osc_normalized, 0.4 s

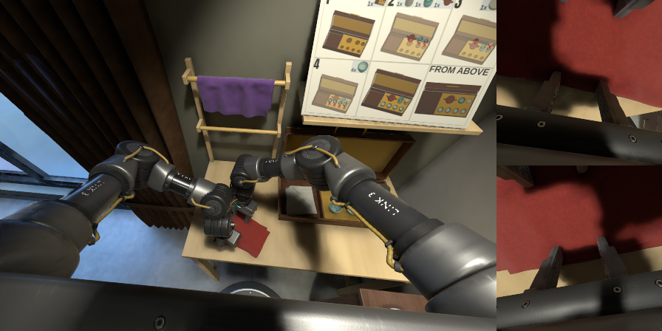R 437 61 15, -13 7 -99, 44 90 0, 50. L 346 98 14, 10 -5 -99, -44 -90 0, 50. Base. Head 5 52. Camera 125 6 758, 62 5 -78, 8 -100 0

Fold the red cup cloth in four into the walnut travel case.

[0.000, 0.000, -0.002, -0.004, -0.001, -0.001, 0.12, -0.003, 0.000, -0.001, 0.000, 0.000, 0.000, 0.12, 0.000, 0.000, 0.000, 0.000, 0.000]
